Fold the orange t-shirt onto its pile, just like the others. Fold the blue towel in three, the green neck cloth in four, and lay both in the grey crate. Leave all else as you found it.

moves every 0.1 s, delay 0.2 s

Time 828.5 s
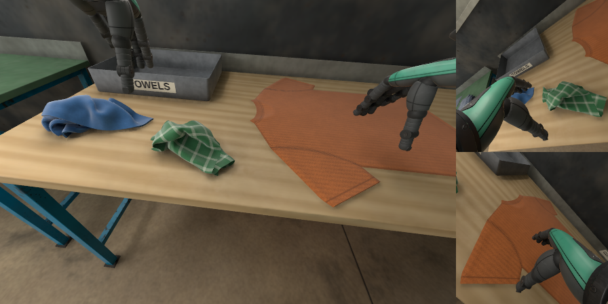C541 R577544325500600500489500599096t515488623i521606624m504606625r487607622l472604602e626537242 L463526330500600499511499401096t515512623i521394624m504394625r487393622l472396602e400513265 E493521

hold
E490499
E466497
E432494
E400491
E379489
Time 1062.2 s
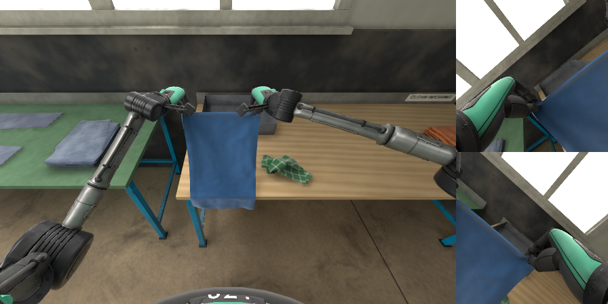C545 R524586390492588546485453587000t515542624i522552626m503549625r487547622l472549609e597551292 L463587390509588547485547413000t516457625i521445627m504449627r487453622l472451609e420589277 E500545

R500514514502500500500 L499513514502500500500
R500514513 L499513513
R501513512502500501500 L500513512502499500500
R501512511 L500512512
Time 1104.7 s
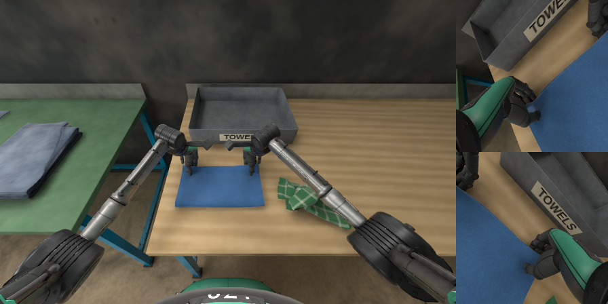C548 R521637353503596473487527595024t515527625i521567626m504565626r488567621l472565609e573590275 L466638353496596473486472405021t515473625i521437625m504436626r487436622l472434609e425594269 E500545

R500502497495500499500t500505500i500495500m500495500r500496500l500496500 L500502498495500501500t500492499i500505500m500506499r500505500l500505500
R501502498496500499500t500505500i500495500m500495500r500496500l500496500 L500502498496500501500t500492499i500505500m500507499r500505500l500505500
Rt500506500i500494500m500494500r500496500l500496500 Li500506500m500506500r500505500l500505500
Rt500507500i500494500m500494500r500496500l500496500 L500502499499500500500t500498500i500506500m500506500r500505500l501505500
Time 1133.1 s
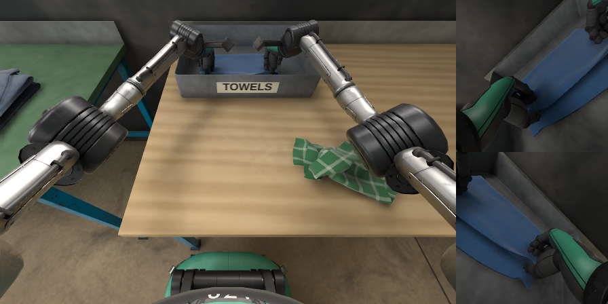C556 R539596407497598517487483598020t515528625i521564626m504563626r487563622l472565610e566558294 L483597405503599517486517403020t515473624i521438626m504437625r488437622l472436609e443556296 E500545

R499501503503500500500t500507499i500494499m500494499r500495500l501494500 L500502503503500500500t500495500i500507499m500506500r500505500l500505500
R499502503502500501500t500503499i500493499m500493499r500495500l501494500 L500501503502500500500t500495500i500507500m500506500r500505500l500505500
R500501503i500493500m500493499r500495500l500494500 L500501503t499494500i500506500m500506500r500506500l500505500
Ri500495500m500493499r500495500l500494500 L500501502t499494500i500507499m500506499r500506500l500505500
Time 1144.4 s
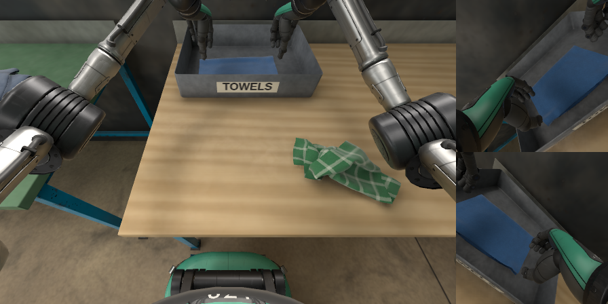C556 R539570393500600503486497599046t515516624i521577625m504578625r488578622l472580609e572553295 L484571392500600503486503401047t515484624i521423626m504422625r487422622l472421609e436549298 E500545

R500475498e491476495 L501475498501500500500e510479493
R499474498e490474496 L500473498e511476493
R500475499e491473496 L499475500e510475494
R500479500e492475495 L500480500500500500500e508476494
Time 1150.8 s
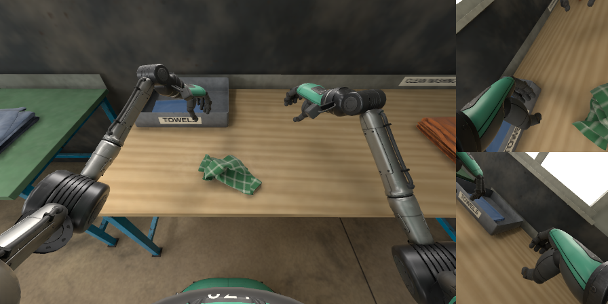C548 R555586370482589543466454582046t515516624i521577625m504578625r488578622l472580609e591592257 L476601383507599508429511431036t515479624i521428625m504427625r487427622l473425609e427577289 E500545

R512516464508490505500e512504452 L500524482500518499500
R511517465507491505500 L501524483500517499500
R510517467507491505500 L502523484500516499500
R509517469507492505500 L503522485500515499500
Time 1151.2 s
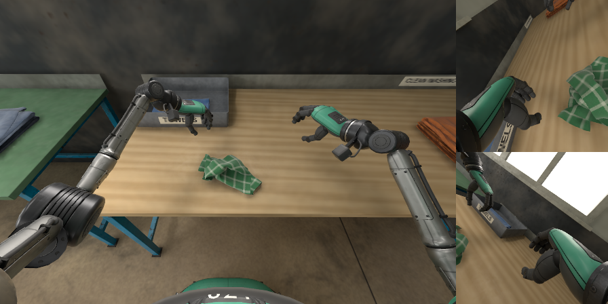C548 R559593355470581550460442571046t515516624i521577625m504578625r488578622l472580609e596594236 L476611375511599506413512452036t515479624i521428625m504427625r487427622l473425609e425581285 E500545

R509516472506493504500 L504521487500514499500
R507514475505493504500 L504518489500513499500
R506513478505493504500 L504516490500511499500
R504511481504495503500 L503514492500509500500
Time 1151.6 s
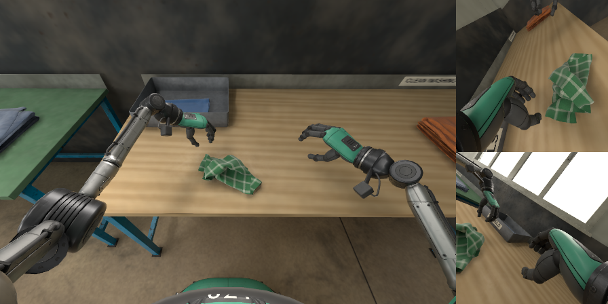C548 R562598344461575553456434561046t515516624i521577625m504578625r488578622l472580609e596594225 L478619370513599504406514470036t515479624i521428625m504427625r487427622l473425609e425582284 E500545

R502506489502497502500 L502508495500505500500
R501502496
R501501500500500500500
hold
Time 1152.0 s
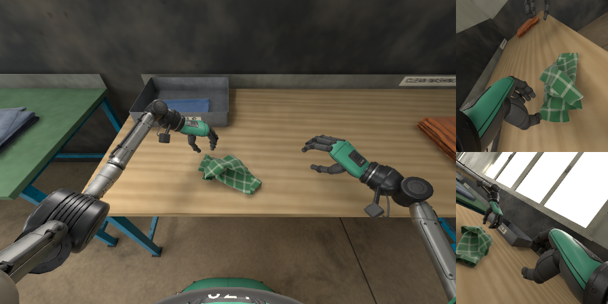C548 R563602338455570555455429554046t515516624i521577625m504578625r488578622l472580609e591596218 L479624367514599503403514480036t515479624i521428625m504427625r487427622l473425609e427583284 E500545

hold
L499502502500498501500
L499505504500496502500
L499508505499495503500
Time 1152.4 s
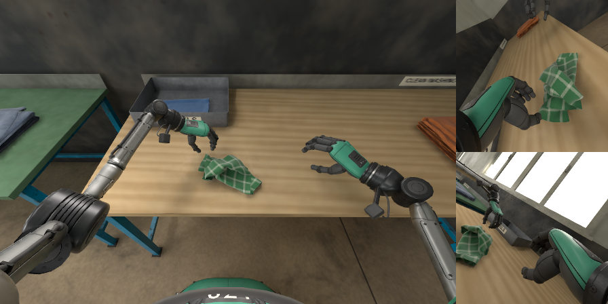C548 R564602338455571555455429555046t515516624i521577625m504578625r488578622l472580609e591596218 L479624367514599503403514480036t515479624i521428625m504427625r487427622l473425609e427583284 E500545

L499510505499494503500
L499512505499493503500
L499514503499492503500
L499515502499494503500
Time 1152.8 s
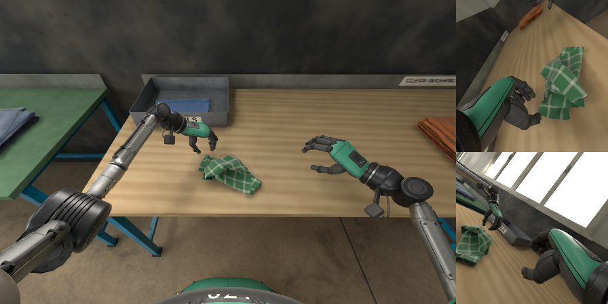C548 R564602338455571555455429555046t515516624i521577625m504578625r488578622l472580609e591596218 L478628369509600503405510472036t515479624i521428625m504427625r487427622l473425609e428583284 E500545

L499514501499496503500
L500513501500496503500
L500512500500497502500
L500507500
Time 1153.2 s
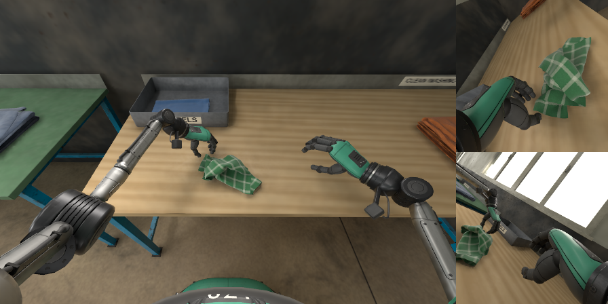C548 R564602338455571555455429555046t515516624i521577625m504578625r488578622l472580609e591596218 L478634370505600501407505463036t515479624i521428625m504427625r487427622l473425609e429584284 E500545

hold
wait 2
Lt500495500i500504500m500504500r500506499l500504500
hold
Lt500495500i500504500m500504500r500506500l500504500
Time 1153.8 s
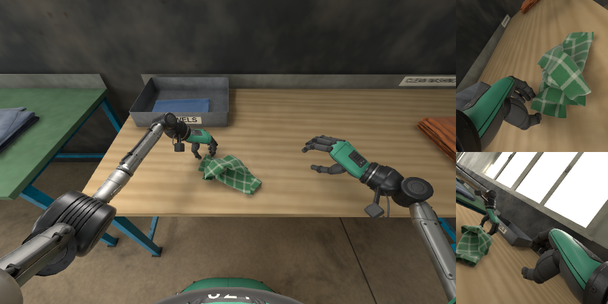C548 R564602338455571555455429555046t515516624i521577625m504578625r488578622l472580609e591596218 L478637370504600501408504462034t515478624i521429625m504428625r487428622l473426609e430584283 E500545

Lt500496500i500504500m500504500r500504500l500505500
Lt500496500i500504500m500504500r500505500l500505500
Lt500496500i500504500m500504500r500505500l500506500
Lt500496500i500504500m500504500r500505500l500506500
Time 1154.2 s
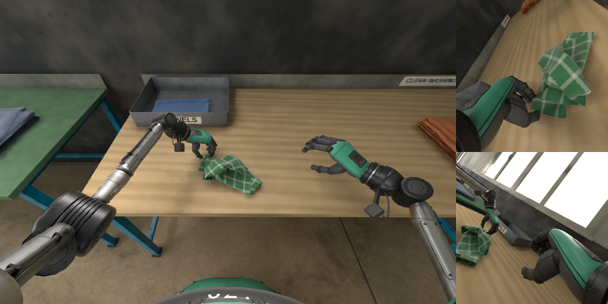C548 R564602338455571555455429555046t515516624i521577625m504578625r488578622l472580609e591596218 L478637370504600501408504462024t515472624i521434625m504433625r487435622l472432610e430584283 E500545

Lt500496500i500504500m500504500r500505500l500506500
Lt500496500i500505500m500504500r500505500l500506500
Lt500496500i500505500m500504500r500505500l500506500
Lt500496500i500505500m500504500r500505500l500506500
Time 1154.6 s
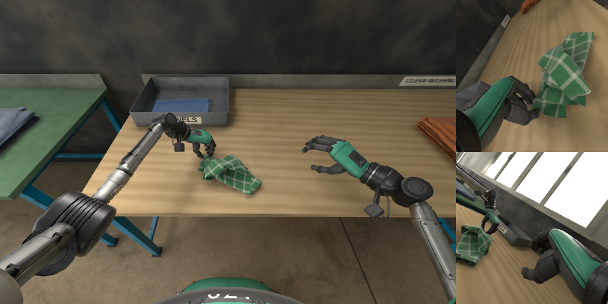C548 R564602338455571555455429555046t515516624i521577625m504578625r488578622l472580609e591596218 L478637370504600501408504462014t515467624i521439625m504438625r487441622l472440610e430584283 E500545

Lt500495500i500505500m500505500r500505500l500506500
Lt500495500i500505500m500505500r500505500l500506500
Lt500495500i500505500m500505500r500505500
L500500499t500495500i500506499m500505500r500505500l501503499
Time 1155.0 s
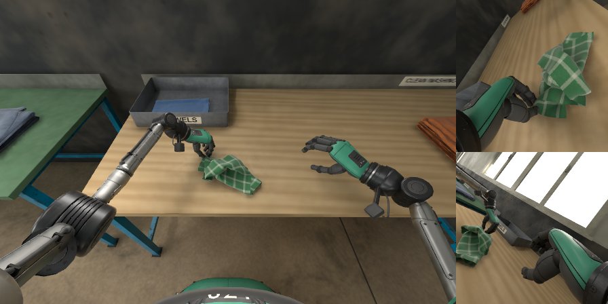C548 R564602338455571555455429555046t515516624i521577625m504578625r488578622l472580609e591596218 L478637370504600501408504462002t515462625i521445626m504444625r487448622l472447610e430584283 E500545

Lt500494500i500506499m500505500r500503500
Lt500493499i500506498m500505500
Lt501490497m500502499
L500500499t503476490i498514494m500505497
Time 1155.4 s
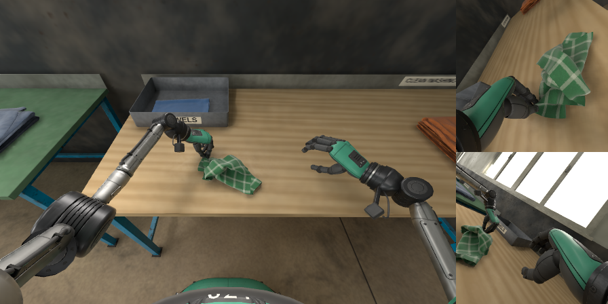C548 R564602338455571555455429555046t515516624i521577625m504578625r488578622l472580609e591596218 L478637370504600502408504462000t515460626i522448626m504451626r487453622l473451609e429585283 E500545

Lt505464481i497521490m501508495
Lt506461478i497524489m501509495
hold
Lt506465480
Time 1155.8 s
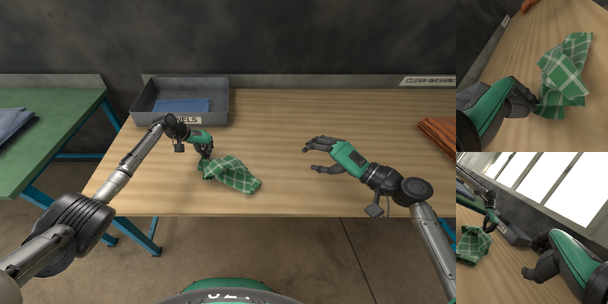C548 R564602338455571555455429555046t515516624i521577625m504578625r488578622l472580609e591596218 L478637369504600501408504462000t514454624i522449626m505451625r487453622l473451609e429585283 E500545

L500499500
hold
hold
hold
hold
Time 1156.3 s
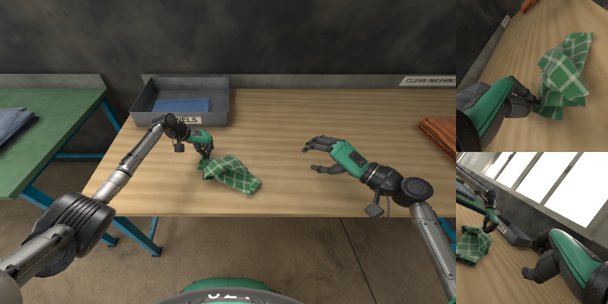C548 R564602338455571555455429555046t515516624i521577625m504578625r488578622l472580609e591596218 L478637369504600502408504462000t515454624i522449626m506451625r487453622l473451609e429585283 E500545

L499496500500499499500
L498491499501498498500
L498487499501498497500
L497486498501498496500
L497485498502497496500
L497484498503497496500
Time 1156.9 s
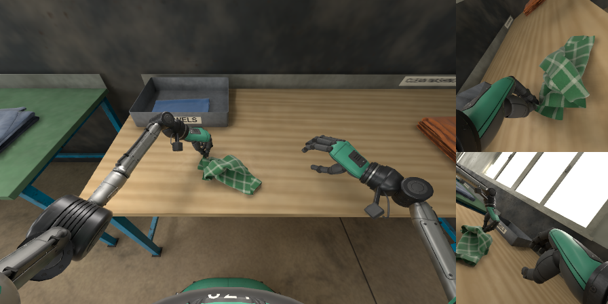C548 R564602338455571555455429555046t515516624i521577625m504578625r488578622l472580609e591596218 L477633369506600503409507460000t515454624i522449626m506451625r487453622l473451609e428585281 E500545

L497483498502497495500
L496482497503496494500
L496483496503495494500
L496483496503495494500
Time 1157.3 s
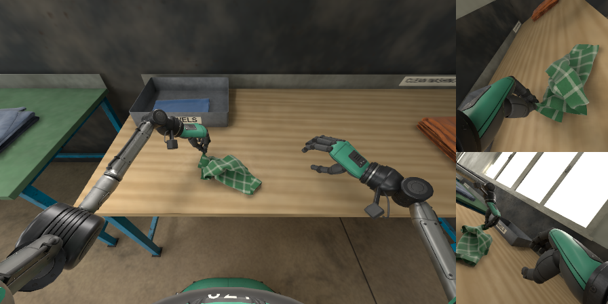C548 R564602338455571555455429555046t515516624i521577625m504578625r488578622l472580609e591596218 L476626369513599506411514456000t515454624i522449626m506451625r487453622l473451609e424587278 E500545

L496483496503495494500
L496485495503495495500
L496486495503496495500
L496487495503496495500
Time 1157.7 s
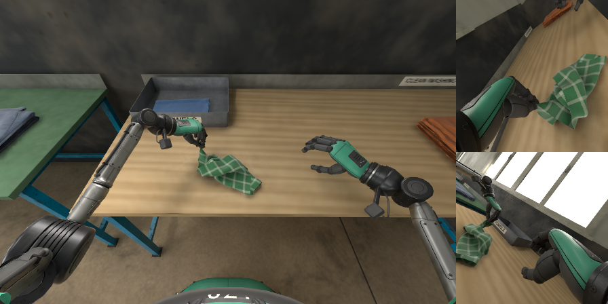C548 R564602338455571555455429555046t515516624i521577625m504578625r488578622l472580609e591596218 L475619367521597512416524451000t515454624i522448626m506451625r487453622l473451609e420590273 E500545

L497489496502497496500
L498491497502497497500
L499495498501498498500
hold
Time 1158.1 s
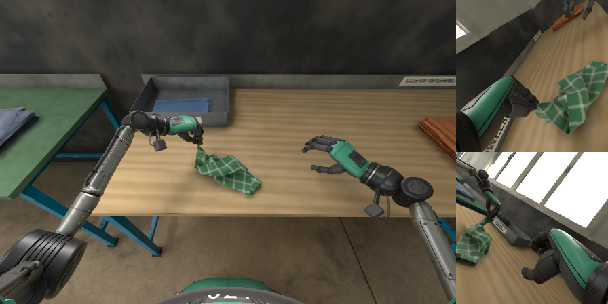C548 R564602338455571555455429555046t515516624i521577625m504578625r488578622l472580609e591596218 L473613365526595518421532447000t515454624i522448626m506451625r487453622l473451609e418592268 E500545

hold
hold
hold
hold
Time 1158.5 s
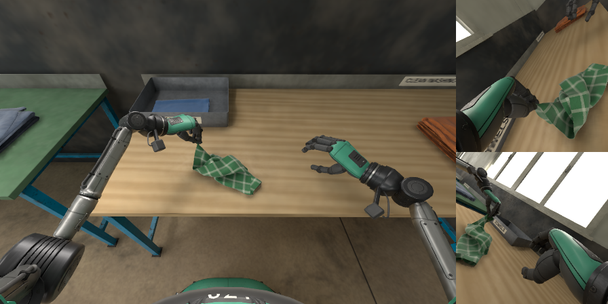C548 R564602338455571555455429555046t515516624i521577625m504578625r488578622l472580609e591596218 L473612365528594519423534446000t515454624i522448626m506451625r487453622l473451609e417592267 E500545

L500494499501499499500
L500489498501499498500
L500486497502498498500
L500484497502498498500
L500482497502497497500
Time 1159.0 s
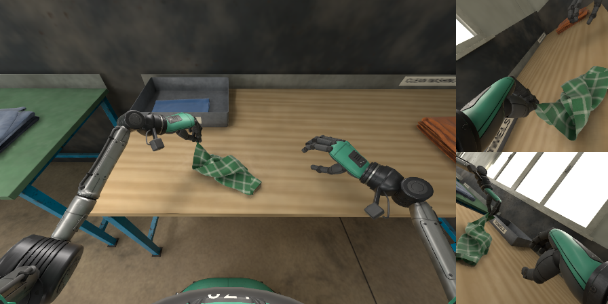C548 R564602338455571555455429555046t515516624i521577625m504578625r488578622l472580609e591596218 L473609364529593521424536445000t515454624i522448626m506451625r487453622l473451609e417593266 E500545

L501481497502497497500
L501480496502497497500
L501479496503497497500
L501478496503497497500
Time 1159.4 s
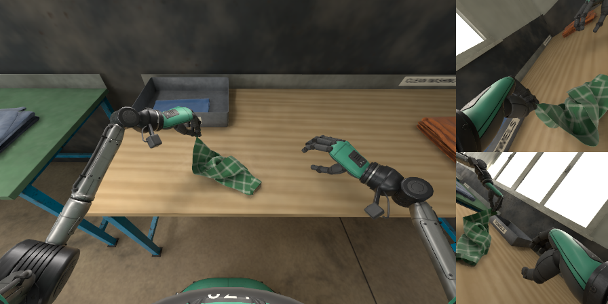C548 R564602338455571555455429555046t515516624i521577625m504578625r488578622l472580609e591596218 L474601363532591525428540444000t515454624i522448626m506451625r487453622l473451609e416593264 E500545

L501477496503497497500
L502477495503497496500
L502476495503496496500
L502475495502496496500
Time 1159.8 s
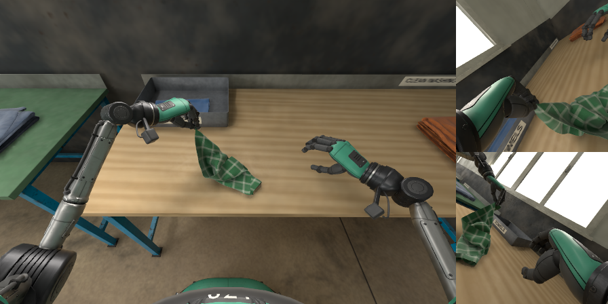C548 R564602338455571555455429555046t515516624i521577625m504578625r488578622l472580609e591596218 L474591362535589531433546442000t515454624i522448626m506451625r487453622l473451609e415593263 E500545

L503474495503496496500
L503474495503497497500
L502475495503497497500
L502475495503497497500
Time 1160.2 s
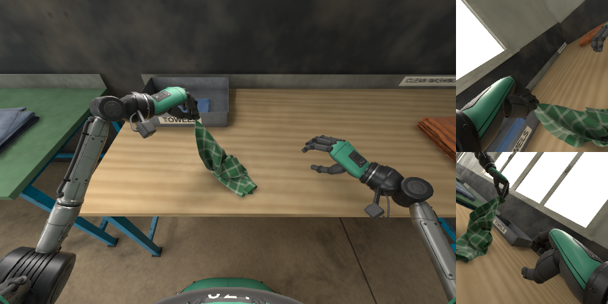C548 R564602338455571555455429555046t515516624i521577625m504578625r488578622l472580609e591596218 L476580360538585537439553441000t515454624i522448626m506451625r487453622l473451609e415594262 E500545

L504475495503498497500
L504475495502498498500
L504476495502498498500
L504476495503497497500
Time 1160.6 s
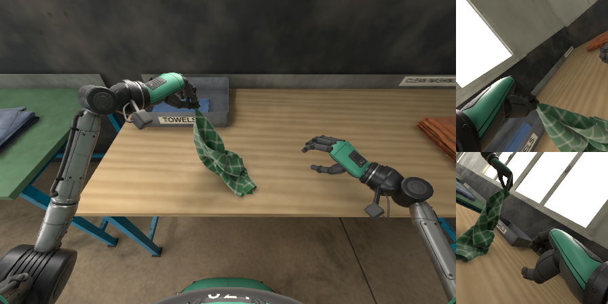C548 R564602338455571555455429555046t515516624i521577625m504578625r488578622l472580609e591596218 L477569358540582542444558441000t515454624i522448626m506451625r487453622l473451609e415593263 E500545

L504477495503497497500
L504478496502498498500
L504478496502498498500
L504479496502498498500e507499507
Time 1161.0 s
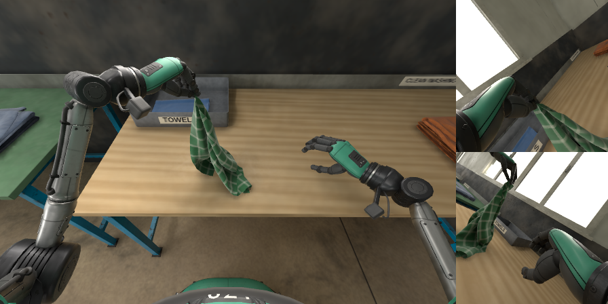C548 R564602338455571555455429555046t515516624i521577625m504578625r488578622l472580609e591596218 L479559356541579546448562441000t515453624i522448626m506451625r487453622l473451609e416593265 E500545

L504482496502498498500
L504483496502498498500
L503484496502499499500
L503486497502499499500
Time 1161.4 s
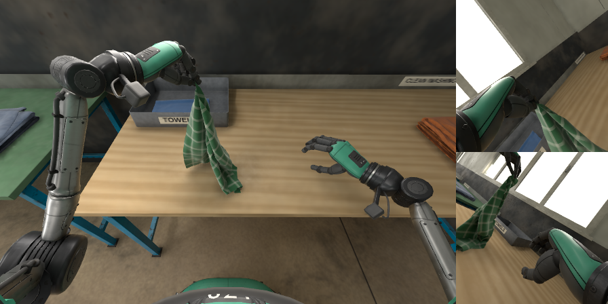C548 R564602338455571555455429555046t515516624i521577625m504578625r488578622l472580609e591596218 L480550354542576550452565441000t515453624i522448626m506451625r487453622l473451609e419592269 E500545

L503488497
L502493498501499499500
hold
hold
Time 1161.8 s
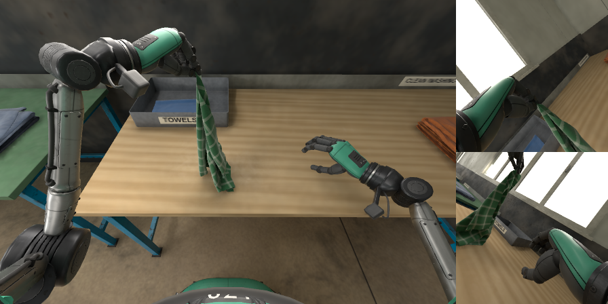C548 R564602338455571555455429555046t515516624i521577625m504578625r488578622l472580609e591596218 L482545353542574552453567442000t515453624i522448626m506451625r487453622l473451609e420591271 E500545

hold
R493500502499497499500t500502500i500499500m500498500r500497500l500498500
R487501505498493498500t500505500i500496500m500495500r500495500l500496500
R483501508498491497500m500495500r500495500l500496500
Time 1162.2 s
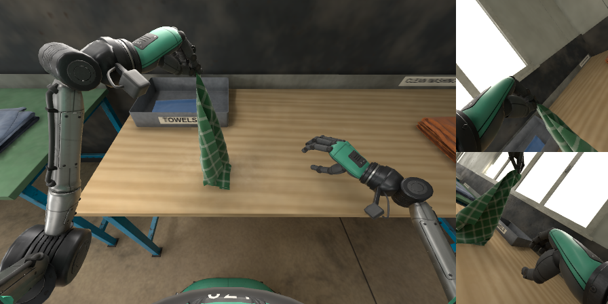C548 R563602338455571554455429554046t515516624i521577625m504578625r488578622l472580609e591596218 L482545353542574553454567442000t515453624i522448626m506451625r487453622l473451609e420591271 E500545

R480502509498491497500t500504500i500496500m500495500r500496500l500496500
R477502509498490497500t500503500i500496500l500496500
R476503509498488497500t500507499m500498499 L499499500
R474503510498488497500t500501500i500500501m500499500
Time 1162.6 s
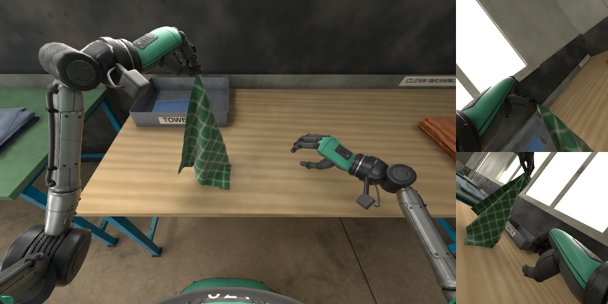C548 R555603341451574546445433550036t515521624i521573625m504571625r488572622l472575609e594595225 L482545353542574553454567442000t515453624i522448626m506451625r487453622l473451609e420591271 E500545

R473504510497487496500t500505499i500498500m500498500
R472504510497486496500t500498500i500499500m500500501
R471504510497486496500t500498501m500501500
R470505510497487496500
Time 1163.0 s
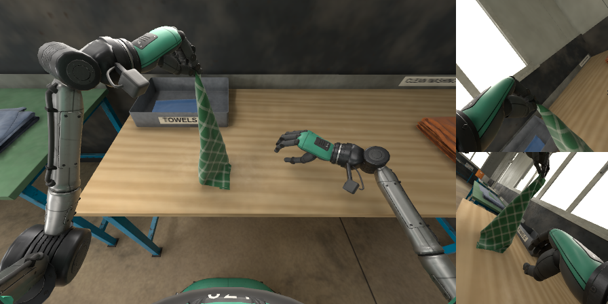C548 R543605345448579533433438541029t515526624i521570625m504569625r488571622l472573609e595594238 L481544353542574553454567442000t515453624i522448626m506451625r487453622l473451609e420591271 E500545

R471506510498487496500
R471506509499487496500
R471506508499487495500
R472506508499488495500
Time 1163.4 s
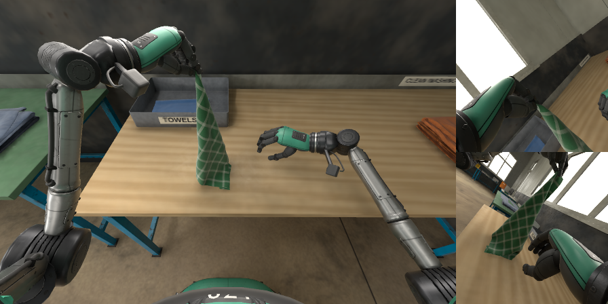C548 R531608349447583519422444528032t515523625i521570625m504571625r488571622l472573609e592593254 L481544353542574553454567442000t515453624i522448626m506451625r487453622l473451609e420591271 E500545

R475507507500489496500
R477507506500489497500
R478506506499490497500
R481505505499492497500
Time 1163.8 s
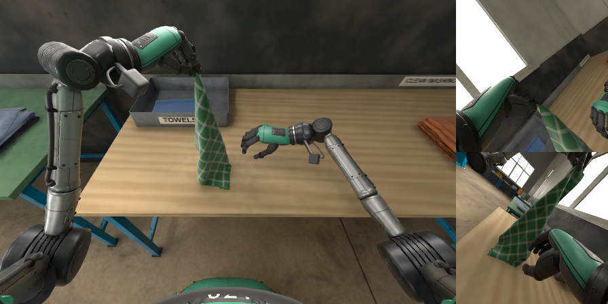C548 R519612352450586508415449513032t515523625i521570625m504571625r488571622l472573609e585591267 L481544353542574553454567442000t515453624i522448626m506451625r487453622l473451609e420591271 E500545

R485505503500493497500
R491503502
hold
hold
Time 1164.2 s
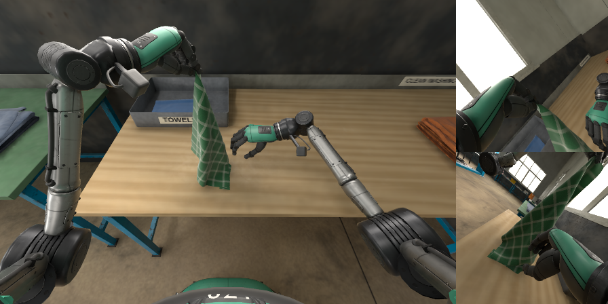C548 R512614354453588502412453503032t515523625i521570625m504571625r488571622l472573609e578588275 L481544353542574553454567442000t515453624i522448626m506451625r487453622l473451609e420591271 E500545

R501499499500500500500
hold
hold
hold
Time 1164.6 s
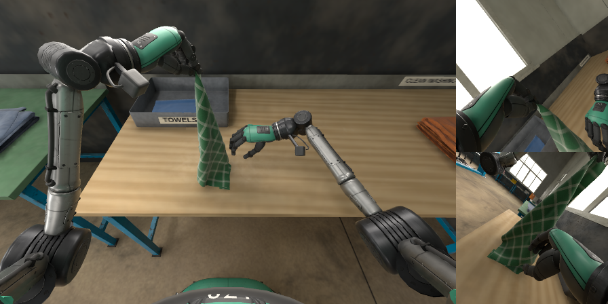C548 R511614354453588502412453503032t515523625i521570625m504571625r488571622l472573609e577587276 L481544353542574553454567442000t515453624i522448626m506451625r487453622l473451609e420591271 E500545

hold
hold
hold
hold
hold
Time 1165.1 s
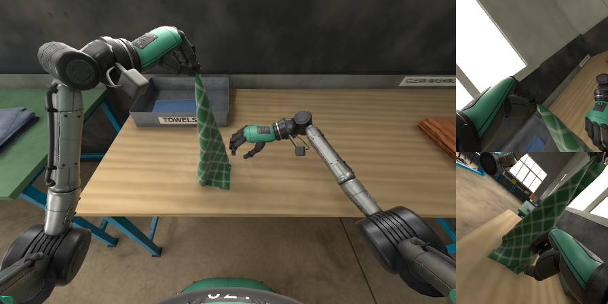C548 R512614354453588502412453503032t515523625i521570625m504571625r488571622l472573609e577588276 L481544353542574553454567442000t515453624i522448626m506451625r487453622l473451609e420591271 E500545

hold
hold
hold
hold
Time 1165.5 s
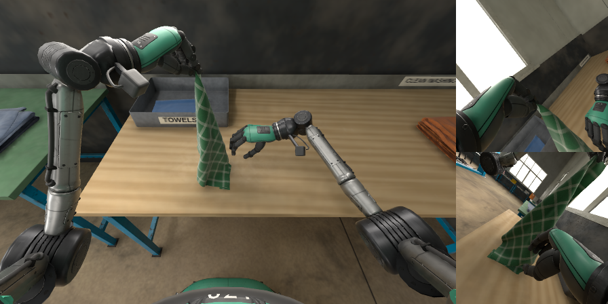C548 R512614354453588502412453503032t515523625i521570625m504571625r488571622l472573609e577588276 L481544353542574553454567442000t515453624i522448626m506451625r487453622l473451609e420591271 E500545

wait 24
R502499500 L501493498500502499500
R504498499500501501500 L501486497500504499500
R505497499 L501482497501505499500
R505497499500501501500 L502481496502505498500
R505497499500501501500 L502480496502505498500
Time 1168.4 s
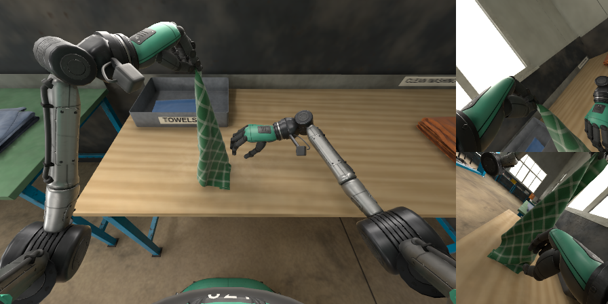C548 R512614354453588502412453504032t515523625i521570625m504571625r488571622l472573609e578588276 L482542353544574551453568444000t515453624i522448626m506451625r487453622l473451609e420589273 E500545

R506497498500501501500 L501479496501506498500
R506497498500501501500 L501477496501507498500
R506497498500501501500 L502477496502507498500
R507496498500501501500 L502477496502507498500
